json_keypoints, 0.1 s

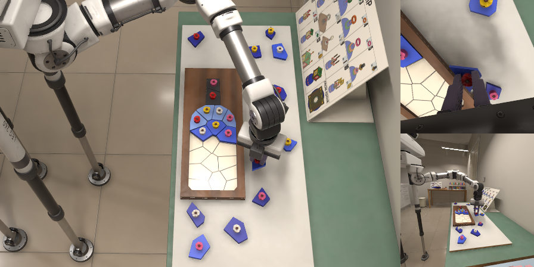R 757 -107 76, 0 1 -100, 96 -29 0, 16. Base. Camera 680 -727 1246, -6 50 -86, 99 11 0
{"arm": {"points": [756.4, -108.0, 195.9, 739.3, -102.1, 75.9, 774.0, -112.6, 75.9]}, "base": [0.0, 0.0, 0.000]}

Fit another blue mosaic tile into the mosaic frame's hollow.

{"arm": {"points": [714.6, -94.6, 202.6, 705.1, -91.0, 82.6, 724.5, -96.7, 82.6]}, "base": [-0.2, 0.1, 0.000]}
